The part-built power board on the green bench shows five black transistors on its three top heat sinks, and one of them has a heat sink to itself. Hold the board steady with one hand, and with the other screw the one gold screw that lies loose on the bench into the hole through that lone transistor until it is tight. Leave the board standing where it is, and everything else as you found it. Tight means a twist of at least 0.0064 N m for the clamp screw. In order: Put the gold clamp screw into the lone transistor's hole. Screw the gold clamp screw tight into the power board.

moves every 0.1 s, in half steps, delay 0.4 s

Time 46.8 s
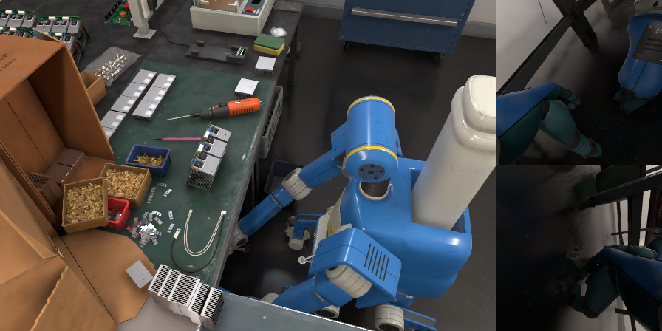C550 R453894437450584523459500409005t518533607i518562608m507543574e546807481 L434880418500600500558500419085t515503624i521403626m504403626e512804357

hold
Ri500501500
R502502500
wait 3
R502500500t500501500i500500501
hold
hold
Rt500504500i500495500
hold
R502500502i501495500
Rt500502500i501495500
Ri501495500
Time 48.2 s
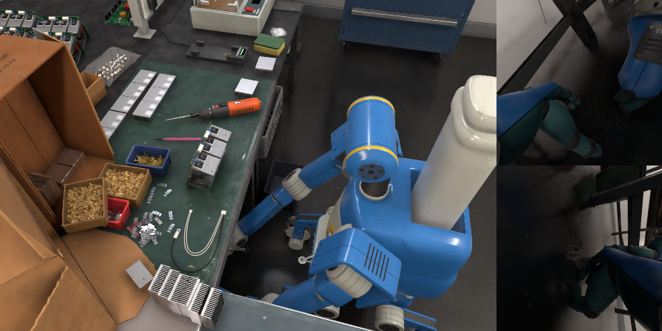C550 R453894437450584523459500409005t517533606i518562608m507543574e546807481 L434880418500600500558500419085t515503624i521403626m504403626e512804357

R502500504t500497500i500495500
Rt500498499i500499499
Rt500502498i500497498m500500499
Rt501505498i501497498m500500497
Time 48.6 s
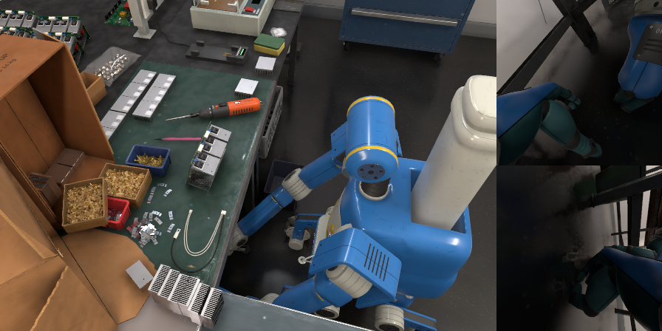C550 R453893437450584522459500409000t518537606i519556608m507543574e546807481 L434880418500600500558500419085t515503624i521403626m504403626e512804357

hold
Rt500501500i500499500m500500497
Rt500502499i500498499m500500497
Ri500497499m500500497
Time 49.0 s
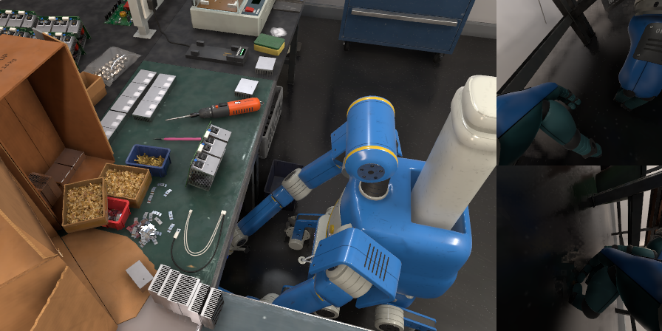C550 R453894437450584523459500409000t518537605i519553607m507543573e546807481 L434880418500600500558500419085t515503624i521403626m504403626e512804357

Rm500500497
Rm500500497
Rt500503499
Rm500501498
hold
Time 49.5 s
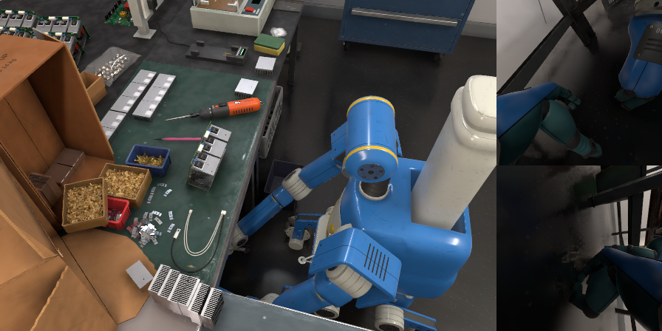C550 R453894438450584523459500409000t518537605i519553607m507544568e546807481 L434880418500600500558500419085t515503624i521403626m504403626e512804357

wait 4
R500496500
R500494500
hold
R500494500
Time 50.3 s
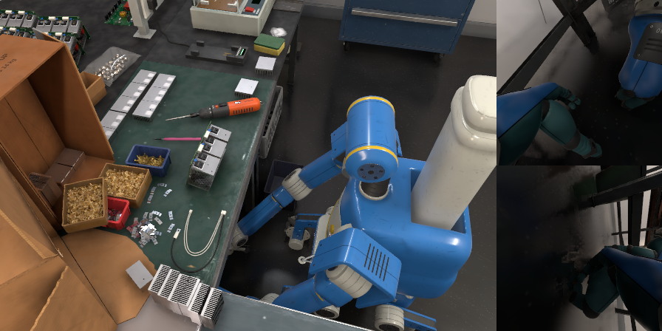C550 R453894438450584523459500409000t517537606i519553607m507545565e546807481 L434880418500600500558500419085t515503624i521403626m504403626e512804357

R502492500
R502490500
R500488500
R500486500
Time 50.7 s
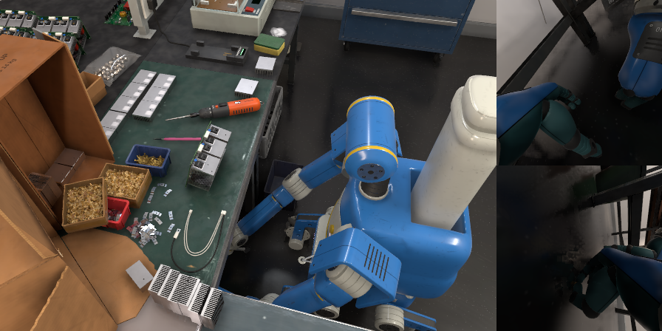C550 R453893438450584523459500409000t517537606i519553607m507545565e546807481 L434880418500600500558500419085t515503624i521403626m504403626e512804357

R500482498t501504499i501497499m500500499
R500480498
R500478498
R502478500
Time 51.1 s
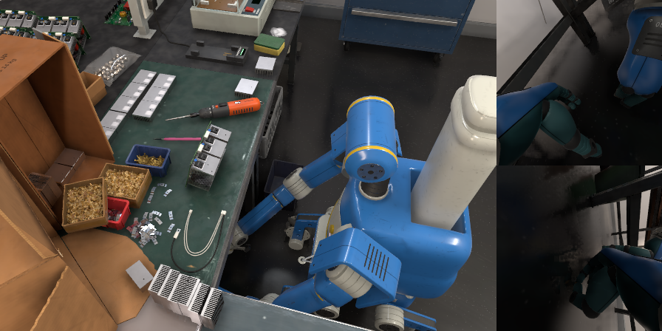C550 R453892438450584523459500409000t517537606i519553607m507545565e547807482 L434880418500600500558500419085t515503624i521403626m504403626e512804357

R500482502
R500488502
R500492500
hold
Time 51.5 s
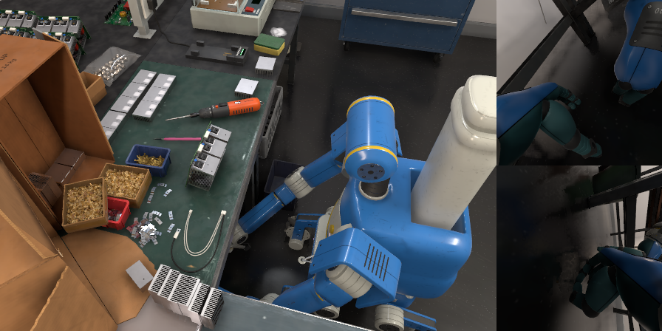C550 R453888437450584523459500409000t518537606i520553608m507545564e548808484 L434880418500600500558500419085t515503624i521403626m504403626e512804357

hold
R504486500
R508474497
R510472497i500497498
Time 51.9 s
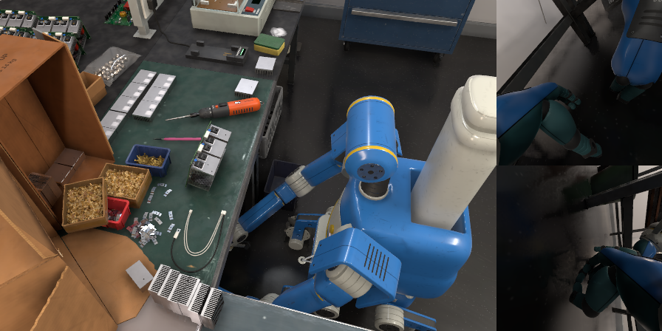C550 R453886438450584523459500409000t518537606i520553608m507545564e549808486 L434880418500600500558500419085t515503624i521403626m504403626e512804357

R508476497m500500501
R506486498t500503498
Rm500500502
hold
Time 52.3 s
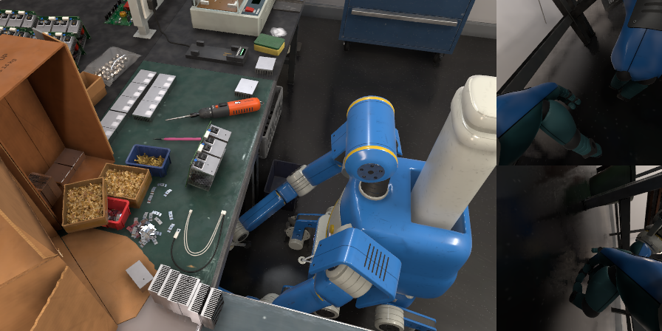C550 R454883437450584523459500409000t518537606i520553608m507545564e551809487 L434880418500600500558500419085t515503624i521403626m504403626e512804357

hold
B498499500
B490497500
B478493501
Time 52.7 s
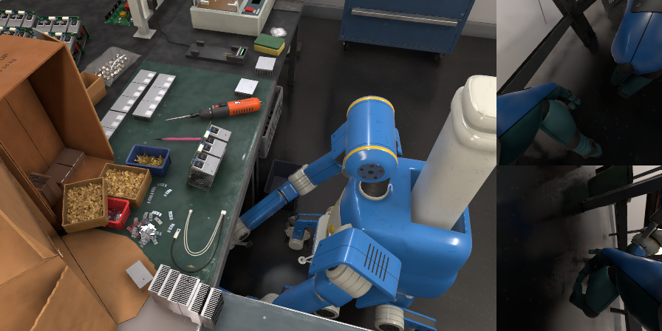C550 R455881437450584523459500409000t517537606i519553608m507545565e552809488 L434880418500600500558500419085t515503624i521403626m504403626e512804357

B466489501
B456486501
B449484501
B443483501
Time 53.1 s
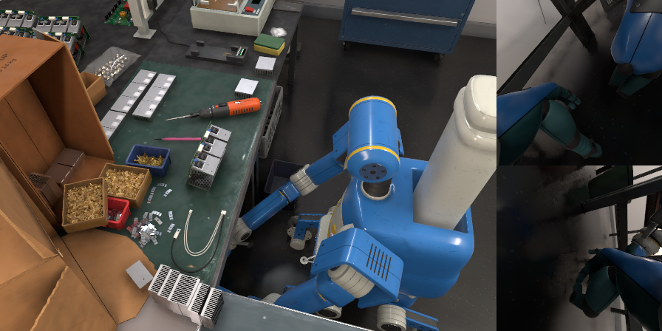C550 R458881437450584523459501409000t517537606i519553608m507545566e554809488 L437880419500600500558500419085t515503624i521403626m504403626e514804357

B440482501
B438481501
B439481501
Ri500498499m500499501 B443483501
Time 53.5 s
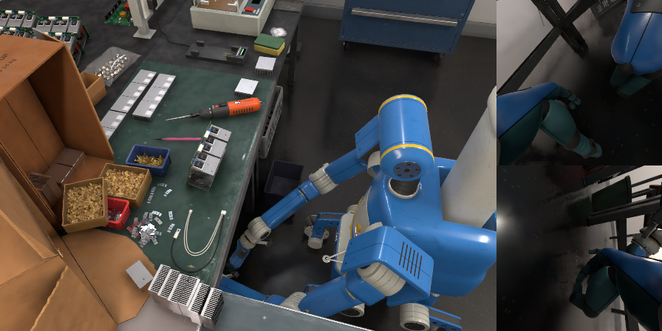C550 R482881438450584523459500409000t517537606i519553608m507545566e579809489 L461880419500600500558500419085t515503624i521403626m504403626e539804358

B450485501
B459487501
B468490501
B479494501
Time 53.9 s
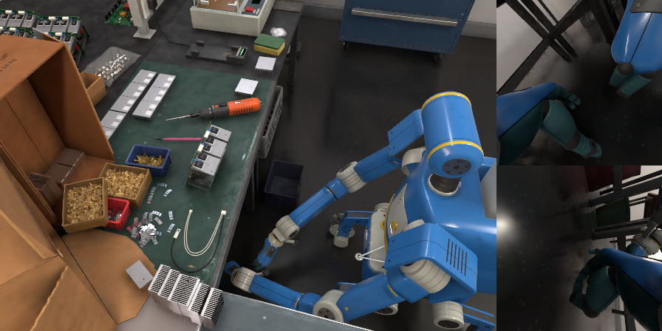C550 R506881439450584522459500409000t517537606i519553608m507545566e600809490 L486880420500600500559500419085t515503624i521403626m504403626e561804359

hold
hold
hold
hold
